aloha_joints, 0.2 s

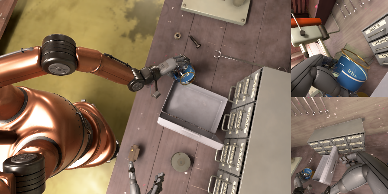R joints 34 -23 -10 132 47 32 5, 341 -362 383, 63 64 -44, 48 -77 -42, 81, tips 13 -10 103, 18 89 104, 3 90 105, -11 90 102. L joints -28 78 -7 76 21 -49 1, 675 -145 123, 62 -38 -69, -78 -16 -61, 73, tips 13 6 104, 17 -80 106, 3 -80 106, -11 -81 102. Torso joints 212. Camera 389 -297 1015, 10 16 -98, 82 -57 -1
[-0.480, 1.356, -0.121, 1.330, 0.369, -0.856, 0.014, 0.91, 0.013, 0.006, 0.104, 0.017, -0.080, 0.106, 0.003, -0.080, 0.106, -0.011, -0.081, 0.102, 0.592, -0.405, -0.181, 2.298, 0.820, 0.558, 0.081, 1.00, 0.013, -0.010, 0.103, 0.018, 0.089, 0.104, 0.003, 0.090, 0.105, -0.011, 0.090, 0.102, 0.212]

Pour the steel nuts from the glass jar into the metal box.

[-0.481, 1.351, -0.122, 1.335, 0.370, -0.857, 0.013, 0.72, 0.012, -0.026, 0.105, 0.017, -0.060, 0.107, 0.003, -0.071, 0.105, -0.011, -0.075, 0.103, 0.592, -0.407, -0.181, 2.299, 0.820, 0.558, 0.081, 1.00, 0.013, -0.010, 0.103, 0.018, 0.089, 0.104, 0.003, 0.090, 0.105, -0.011, 0.090, 0.102, 0.212]
